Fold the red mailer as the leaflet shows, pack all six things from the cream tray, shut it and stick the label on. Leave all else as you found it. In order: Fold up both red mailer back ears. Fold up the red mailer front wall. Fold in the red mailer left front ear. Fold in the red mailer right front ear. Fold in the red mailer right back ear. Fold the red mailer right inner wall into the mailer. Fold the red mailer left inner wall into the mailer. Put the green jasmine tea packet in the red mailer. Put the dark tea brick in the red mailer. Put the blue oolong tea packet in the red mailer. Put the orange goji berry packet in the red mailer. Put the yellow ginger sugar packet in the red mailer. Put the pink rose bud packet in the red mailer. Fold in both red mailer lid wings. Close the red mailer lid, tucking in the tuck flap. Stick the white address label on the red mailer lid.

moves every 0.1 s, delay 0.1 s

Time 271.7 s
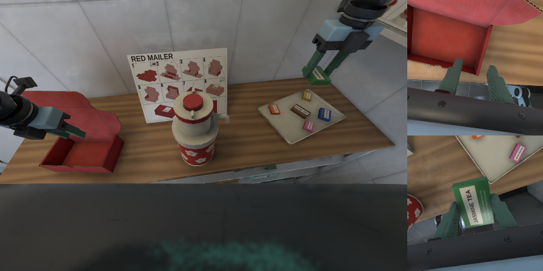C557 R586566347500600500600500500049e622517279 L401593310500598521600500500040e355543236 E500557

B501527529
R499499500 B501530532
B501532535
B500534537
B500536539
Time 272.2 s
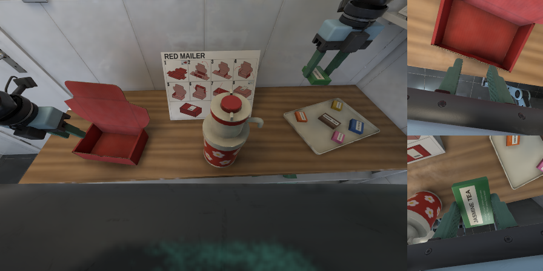C557 R586566347500600500600500500049e622517279 L401593310500598521600500500040e355543236 E500557

B501537541
B501537541
B501538541
B501538540
B501537540
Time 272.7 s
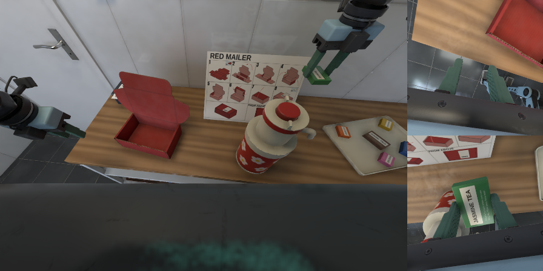C557 R587566347500600500600500500049e622517279 L401593310500598521600500500040e355543236 E500557

B500535539
B500533537
B501531533
B501528530
B501525527
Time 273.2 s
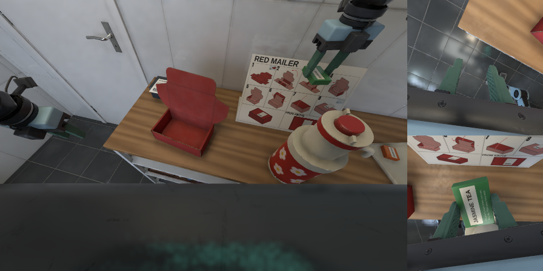C557 R587566347500600500600500500049e622517279 L401593310501598521600500500040e355543236 E500557

B501521523
B501517519
B501513514
B500509509
B500504504
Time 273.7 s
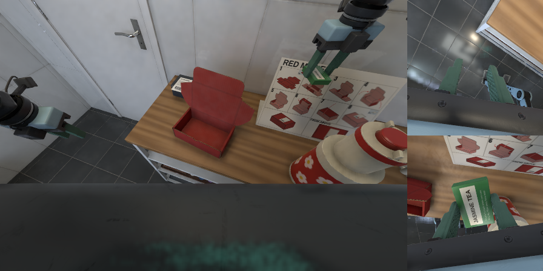C557 R587566347500600500600500500049e622517279 L401593310501598521600499499040e355543236 E500557

hold
hold
hold
hold
hold
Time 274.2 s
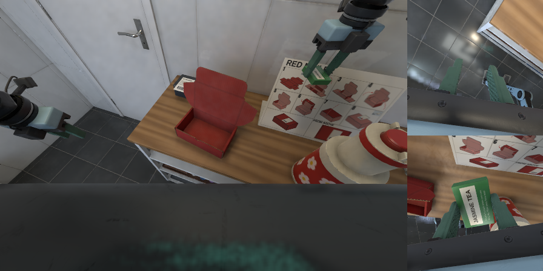C557 R586566347500600500600500500049e622517279 L401593310500598521600500500040e355543236 E500557

hold
hold
R477510490
R453520480
R443524475e491500509
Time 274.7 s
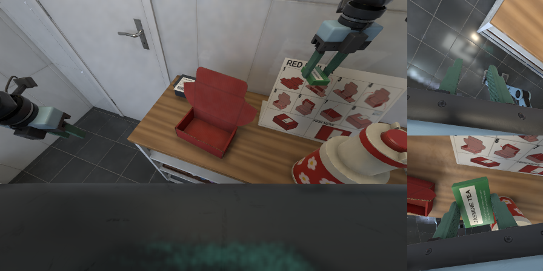C557 R583567345500600500600500500049e622518279 L401593310500598521600500500040e355543236 E500557

R443523475e488498511
R445523476e484498514
R444523476500500501500e478498518
R444527477e475502521
R445526480e470502523
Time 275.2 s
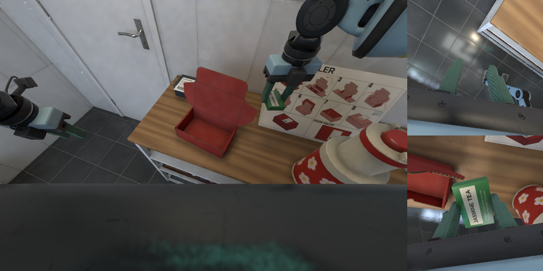C557 R550581331500600500600500500049e611517289 L401593310500598521600500500040e355543236 E500557

R449530487e465506524
R453536494e462512525
R457541504e462519524
R460545512e459524523
R463549516e460529520
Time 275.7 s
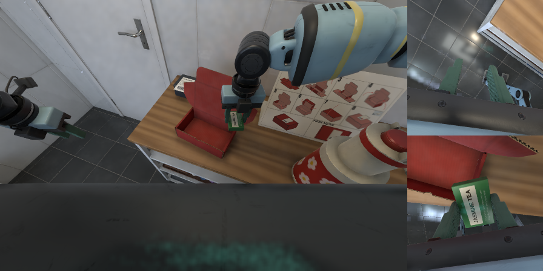C557 R526598327500600499600500500049e594522300 L401593310500598521600500500040e355543236 E500557

R468551516501499501500e463533516
R480549512e474530510
R492548506
R499548502501500500500
R501545501
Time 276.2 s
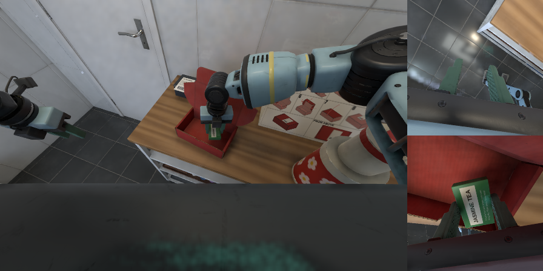C557 R512624333500600499600500500049e578538307 L401593310500598521600500500040e355543236 E500557

R501533501
R500520501
R500509500e497503500
R500505500500500500514
R501503500500500500513
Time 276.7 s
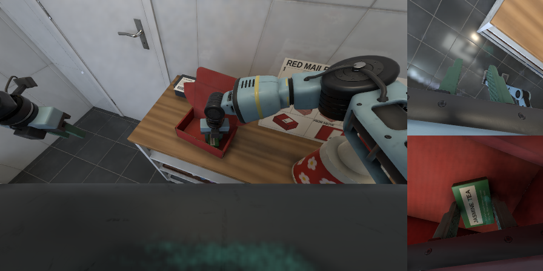C557 R512639334500600500600500500049e574548308 L401593310500598521600500500040e355543236 E500557

hold
hold
hold
hold
hold
R500478500500513500500
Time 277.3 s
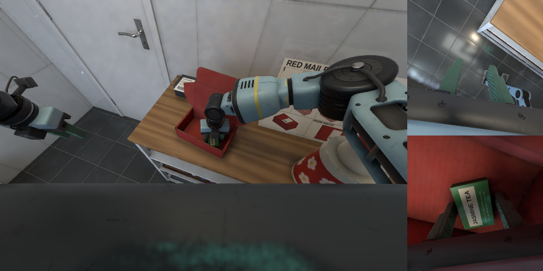C557 R512640334500600500600500500062e575548308 L401593310500598521600500500040e355543236 E500557

R500456500500526500500e509471499
R501446500501531500500e509465498
R503449499501529500500e510467496
R514449499501519500500e520467492
R527450498502506500500e530469488
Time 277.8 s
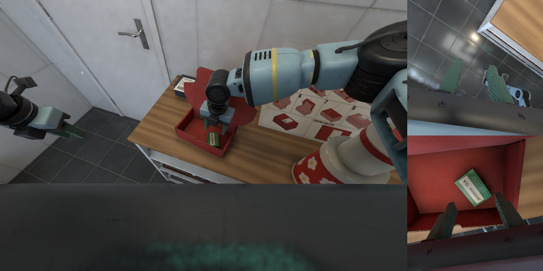C557 R513617333500600501590500457062e579535307 L401593310501598521600500500040e355543236 E500557

R539452497503497499500e541470482
R545454496503492499500e544474478
R548456499503490499500e546478474
R550461503503489498504e543484474
R551466509503489498500e540490472
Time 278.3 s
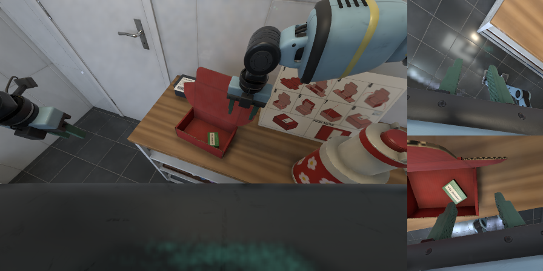C557 R536592332501600508594502465062e600520297 L401594310501598521600500500040e355543236 E500557

R552470513503490498500e537494472
R554473515504490498500e533498473
R555475517504490498504e531499472
R554476518503490499500
R554476518503490499500
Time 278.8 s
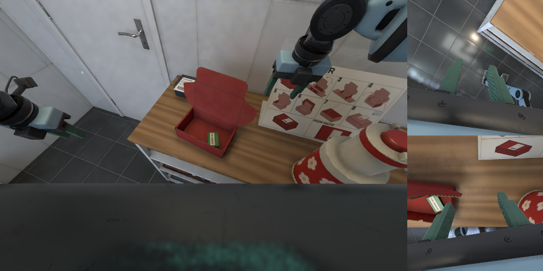C557 R565576340501599515599501484070e620517281 L401593310501598521600500500040e355543236 E500557

R554475518504490498500
R551478517504490498500
R532486511
R511495503501498499500
Re499497500
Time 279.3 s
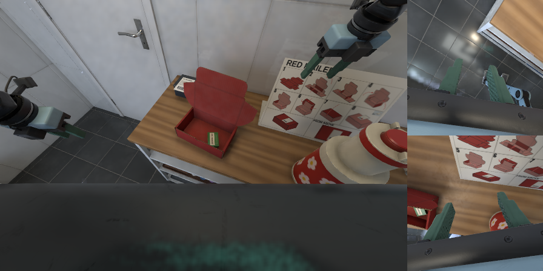C557 R588566347500598521600501499070e629520271 L401593310500598521600500500040e355543236 E500557

hold
hold
hold
hold
R499500500
hold
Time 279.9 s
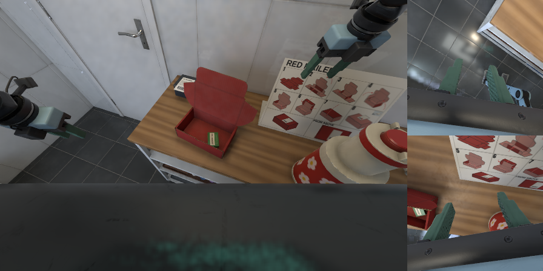C557 R588566347500598521600500499070e629519271 L401594310500598521600500500040e355543236 E500557

R499501500
hold
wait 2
B500499499
B500496495
B499491490
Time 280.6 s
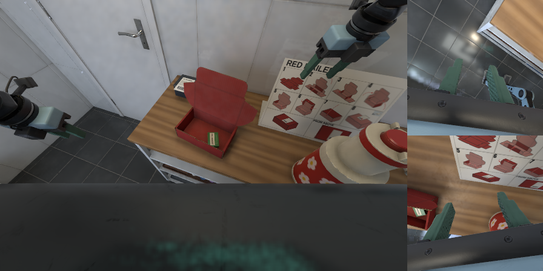C557 R587566347500598521600500499070e629519271 L401594310501598521600500500040e355543236 E500557

B499486485
B499482481
B499479476
B498475472
B497471468
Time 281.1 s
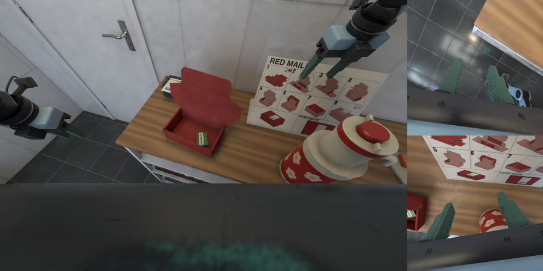C557 R587566347500598521600500499070e629519271 L401594310501598521600500500040e355543236 E500557

B497468465
R502500499 B497466462
B497465461
B497463459
B497463458
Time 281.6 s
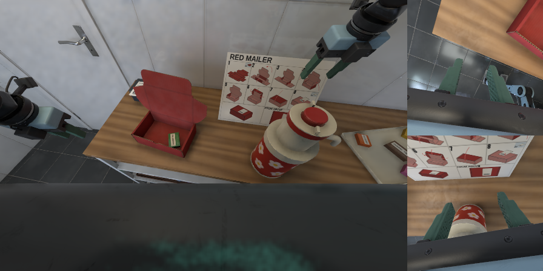C557 R587566347500598521600500499070e629519271 L401594310500598521600500500040e355543236 E500557

B496462457
B496463458
B497464460
B497465462
B497467464
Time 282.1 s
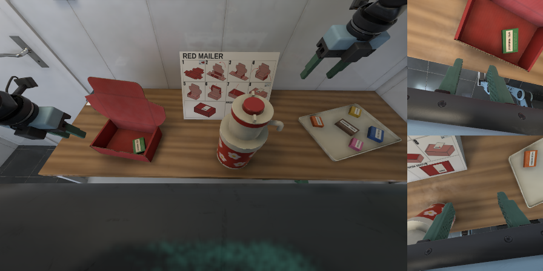C557 R587566347500598521600500499070e629519271 L401593310500598521600500500040e355543236 E500557

B497470466
B498473470
B498477474
B499481478
B499485482
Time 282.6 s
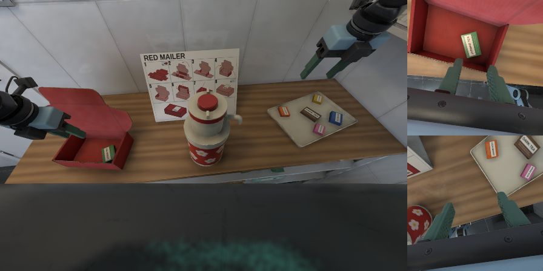C557 R587566347500598521600500499070e629519271 L401593310500598521600500500040e355543236 E500557

B499489487
B500493493
hold
hold
hold
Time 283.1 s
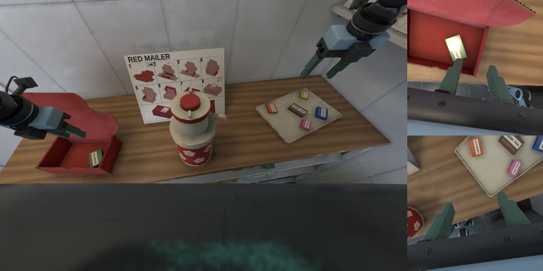C557 R587566347500598521600500499070e629519271 L401593310500598521600500500040e355543236 E500557

hold
hold
hold
hold
hold
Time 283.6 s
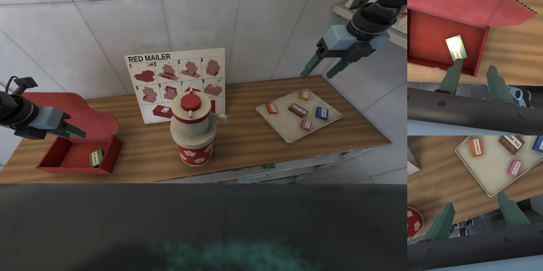C557 R587566347500598521600500499070e629519271 L401593310500598521600500500040e355543236 E500557

R512518510502508499507
R524535519504516498514
R529544523504520498500
R529543524505520498506e498513509
R528542524505520498500e495511510
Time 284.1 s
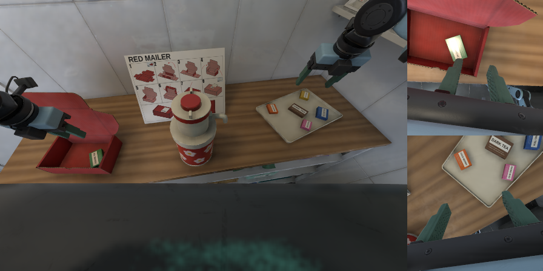C557 R597581355508597524597498476089e629524273 L401593310500598521600500500040e355543236 E500557

R528541523505520498506
R529542523505520498500
R529543523505519498507
R529542523506519497500
R528541523506520497506e483520521
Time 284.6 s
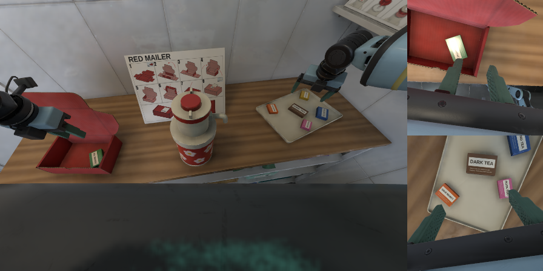C557 R612603367521594526582498443103e625532281 L401593310500598521600500500040e355543236 E500557

R528542523505520498500e479522522
R526539521505518498500e478526522
R516525513503511498500e485518513
R506508505502504499500e494506505
hold
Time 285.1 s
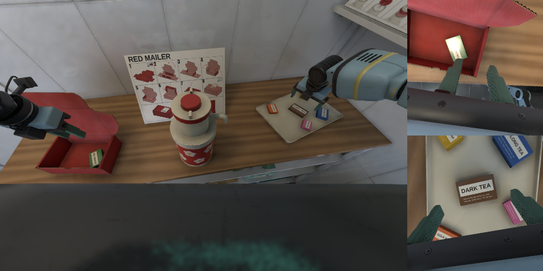C557 R624621376532591525562500422109e616543290 L401593310500598521600500500040e355543236 E500557

hold
R506515506500502500500
R511529511500503500500
R509532509500503500500
R505526506
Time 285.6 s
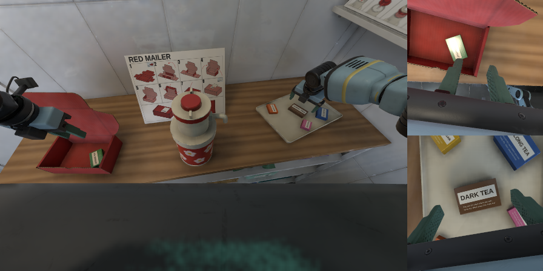C557 R628631379533591524559500419109e610551294 L401594310500598521600500500040e355543236 E500557

R502523503
R501520501500500500500
R500512500
hold
hold
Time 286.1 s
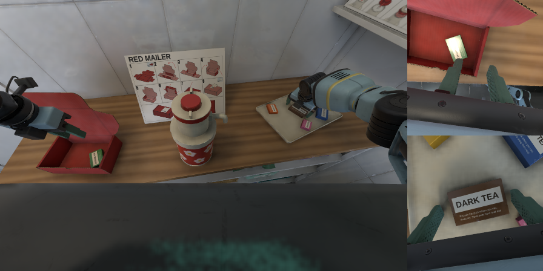C557 R628639380533591524559500419109e606558296 L401594310500598521600500500040e355543236 E500557

R500500500500500500469
R500500500
hold
hold
hold
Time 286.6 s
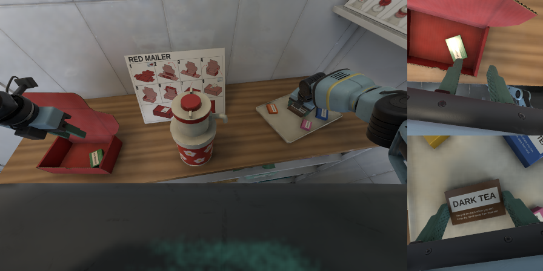C557 R628639380533591524559500419084e606558296 L401594310500598521600500500040e355543236 E500557

hold
R500480500500500500492
R500460500e515470495
R498445497500499500500e519459492
R492444492500497500500e522461487
R484448487500490500500
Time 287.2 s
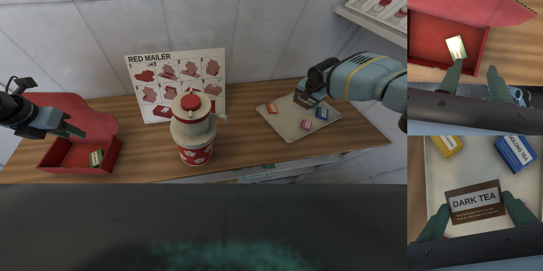C557 R627621379533591525560500420084e611547294 L401593310500598521600500500040e355543236 E500557

R475456481499482500500
R469457477499478500500
R465455474499477500500
R462454472499476501500e521478471
R461454472499475501500e517480474
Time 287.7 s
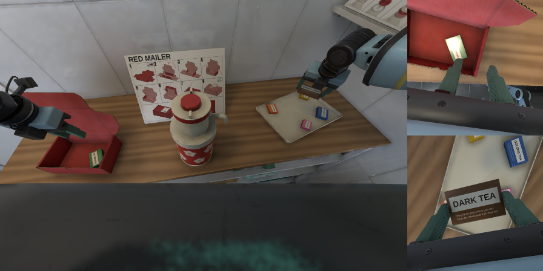C557 R612596368522591534584500446084e626532280 L401594310501598521600500500040e355543236 E500557

R461453472499475500500e513484478
R462454472499475500500e510486479
R462452472500475500500e508485481
R463457472499476500500
R474468481499483500500
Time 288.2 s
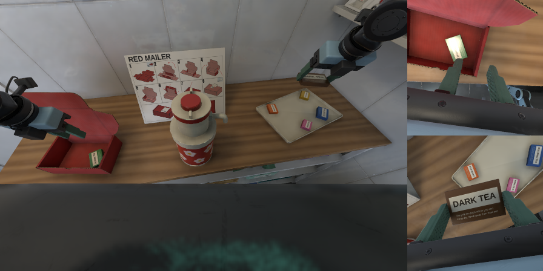C557 R589568351503591541600500493084e633521266 L401593310500598521600500500040e355543236 E500557

R489487492
hold
hold
hold
B500502502
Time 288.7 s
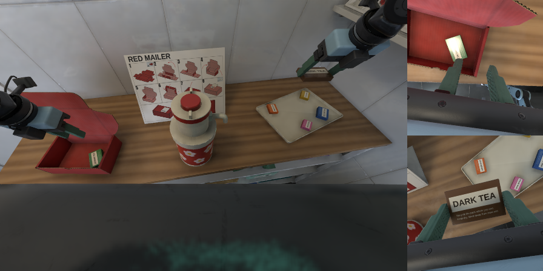C557 R587565349501591540600500499084e633520266 L401593310500598521600500500040e355543236 E500557

B500506506
B500510511
B501515516
B501519521
B501523525
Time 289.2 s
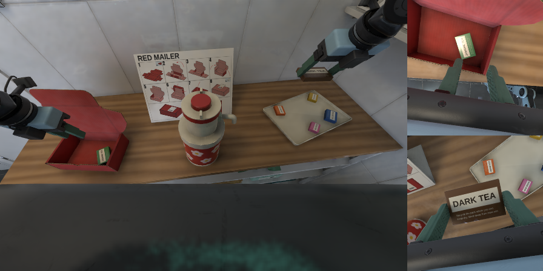C557 R587565349500591540600500499084e634520265 L401593310500598521600500500040e356543237 E500557

B500526529
B500530533
B501532536
B501535538
B501537540
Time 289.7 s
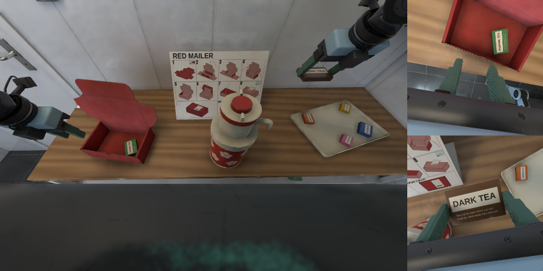C557 R587565349501591540600500499084e635520264 L401593310500598521600500500040e357543238 E500557

B500537541
B500538542
B500537541
B501537540
B501536539
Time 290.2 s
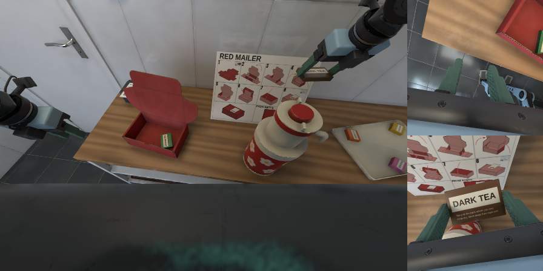C557 R587565349501591540600500499084e636520264 L401593310501598521600500500040e358543238 E500557

B501534538
B500531535
B500529532
R501500499501500501500 B501526528
R501500500 B501522525
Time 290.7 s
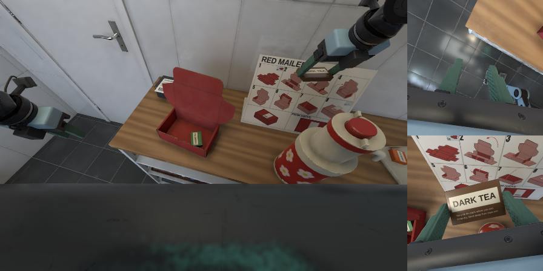C557 R587565349500591541600500499084e633521266 L401593310501598521600500500040e355543236 E500557

B501518520
B500514515
B500509510
B500505506
hold
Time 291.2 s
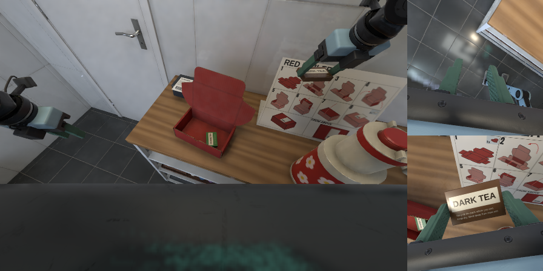C557 R587565349500591541600500499084e634521265 L401593310501598521600499499040e356543236 E500557

hold
hold
hold
hold
R475510489
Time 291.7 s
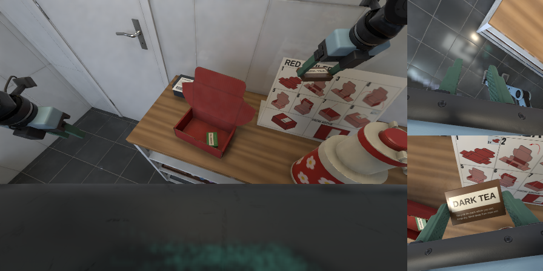C557 R587565349500591541600500499084e633521265 L401593310500598521600500500040e355543236 E500557

R451521479
R440525474e484492520
R439524474
R440525474
R442526475e467493533
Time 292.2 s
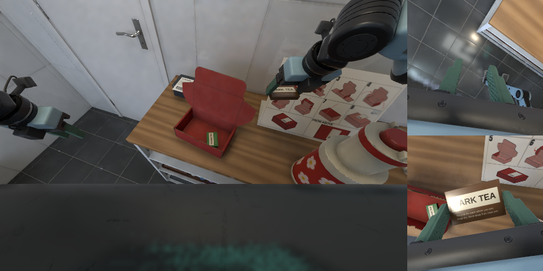C557 R560576338501591541600500499084e627518274 L401593310500598521600500500040e355543236 E500557

R444527479e461495535
R444530483e457501537
R448536491e454509537
R452540501501499501500e453516533
R456546510e453526531
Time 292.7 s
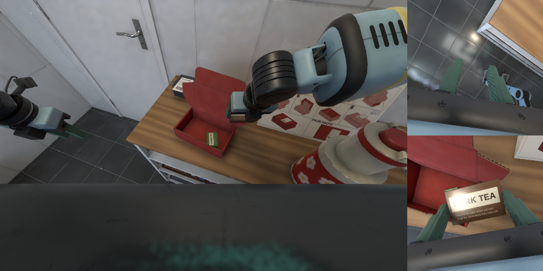C557 R531593329501591541600500499084e605518293 L401593310500598521600500500040e355543236 E500557

R459547516e455530526
R468552514e462535520
R476549512e469533514
R488551506e480534509
R497549503e489533505
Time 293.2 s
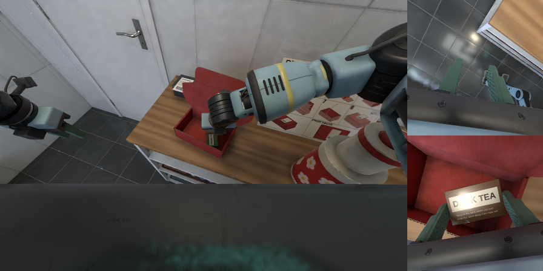C557 R513620336500591541600500499084e583533306 L401593310500598521600500500040e355543236 E500557

R501535502e496523501
R502523500e498515500
R501511500e499507500
R501506500500500500514
R500501500500500500512
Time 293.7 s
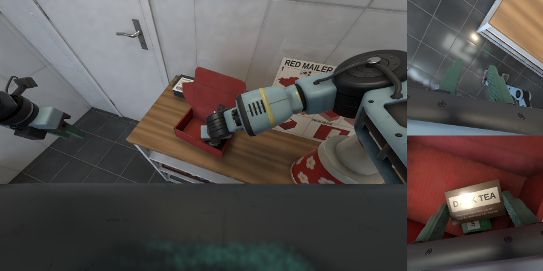C557 R513635336500591541600500499084e579545307 L401593310500598521600500500040e355543236 E500557

hold
hold
hold
hold
R501501501
hold
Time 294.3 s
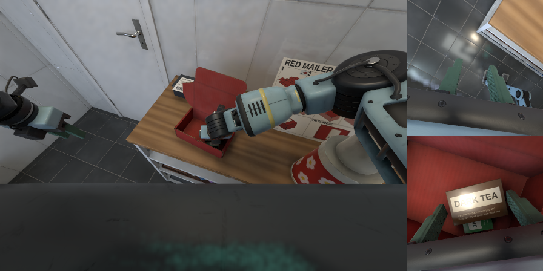C557 R513635336500591541600500499096e579546307 L401593310500598521600500500040e355543236 E500557

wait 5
R501499500
hold
hold
hold
R500483500495512501500
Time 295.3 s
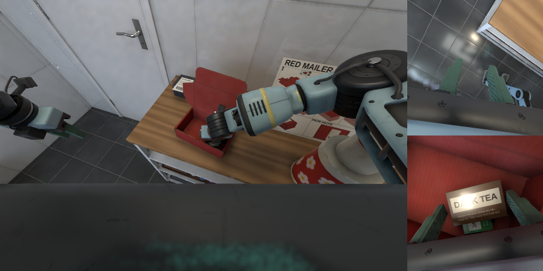C557 R513635336500591541600500499096e579545307 L401593310500598521600500500040e355543236 E500557

R501466500490524502500
R501458501488529503500e498479500
R504460499489527503500
R514458496492518502500
R528458492494508501500
